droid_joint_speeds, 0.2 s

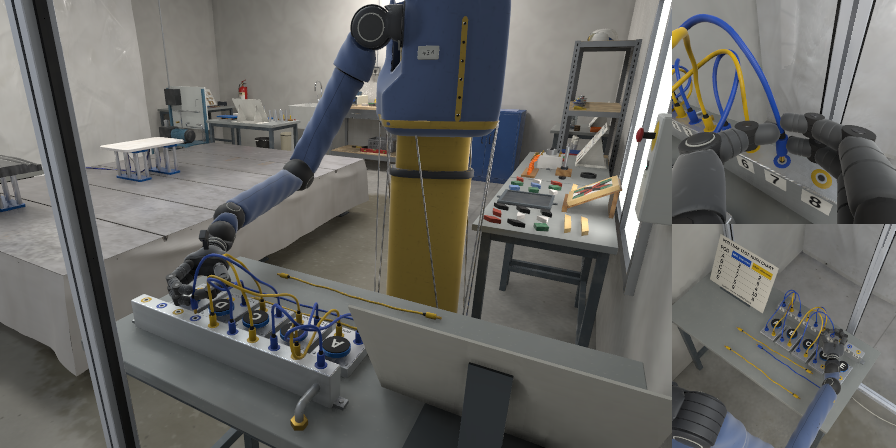R joints -1 27 11 85 -22 0 119, 858 -557 128, 97 14 -18, 12 -99 -7, 2, tips 0 -16 159, 15 5 159, -15 13 161. Torso joints 924. Base. Camera 1641 -108 605, -93 -15 -34, -16 99 0

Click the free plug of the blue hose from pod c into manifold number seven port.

[0.03, -0.02, -0.02, -0.05, 0.01, 0.02, -0.03, 1.00, 0.000, 0.000, 0.000, 0.000, 0.000, 0.000, 0.000, 0.000, 0.000, 0.000, 0.000, 0.000, 0.00]
